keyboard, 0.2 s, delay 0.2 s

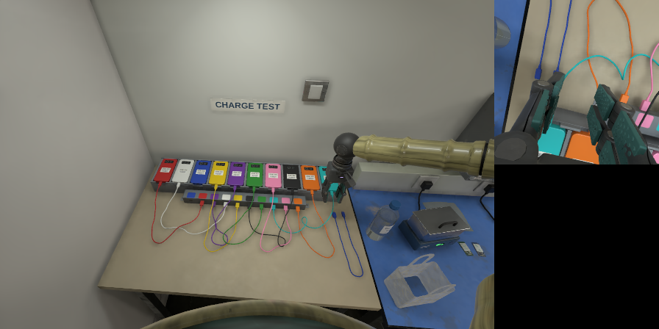R 330 743 579, -1 99 -12, -100 0 8, 42. Base. Camera 1681, 0 70 71, 100 0 0

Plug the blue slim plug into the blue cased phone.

> d27 f24 s7
